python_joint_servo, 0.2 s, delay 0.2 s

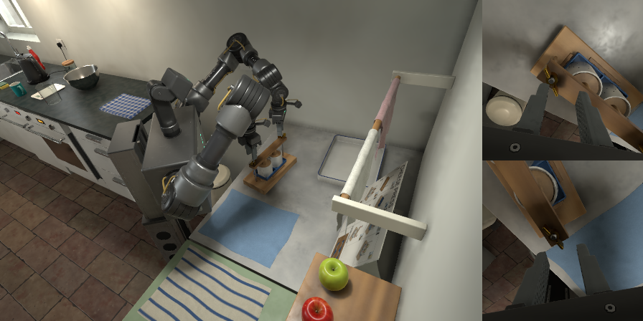R joints 136 -11 -105 116 -47 31 17, 324 62 219, 0 -1 -100, 43 -90 0, 34. L joints 125 28 -115 114 -70 25 -29, 480 206 205, -1 0 -100, -37 -93 1, 33. Torso joints 670. Base. Camera 282 -887 1026, -1 75 -66, 98 -12 -14
right.servo_j([2.381, -0.184, -1.841, 2.020, -0.819, 0.537, 0.290])
right.gripper.move(0.034)
left.servo_j([2.173, 0.487, -2.012, 1.982, -1.229, 0.436, -0.498])
left.gripper.move(0.033)
torso.move(0.670)
base.move(0.000, 0.000, 0.000)

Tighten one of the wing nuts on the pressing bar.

right.servo_j([2.353, -0.226, -1.864, 1.991, -0.810, 0.504, 0.219])
left.servo_j([2.156, 0.499, -2.014, 1.949, -1.246, 0.421, -0.346])
